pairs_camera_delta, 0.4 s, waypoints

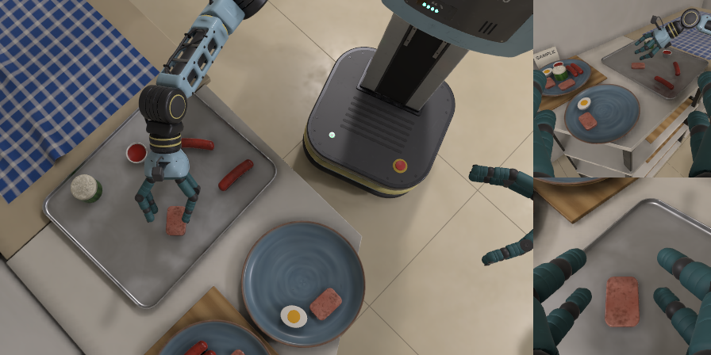R -195 69 1022, -2 93 37, -100 -2 0, 54, tips 19 -35 131, 19 35 131, -19 35 131, -19 -35 131. L 334 57 774, -97 11 23, -4 -96 28, 112, tips 19 66 131, 19 -66 131, -19 -66 131, -19 66 131. Base. Camera 1104, 0 -22 -97

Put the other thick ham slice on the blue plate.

R: position x=+0 y=+7 z=+9 rotation rx=-0.3 ry=+0.2 rz=+0.3 grip=-1 thumb thumb_x=+0 thumb_y=+1 thumb_z=+0 index index_x=+0 index_y=+0 index_z=+0 middle middle_x=+0 middle_y=+0 middle_z=+0 ring ring_x=+0 ring_y=+0 ring_z=+0 | L: position x=+0 y=+0 z=+0 | base forward=+0 left=+0 turn_left=+0.0
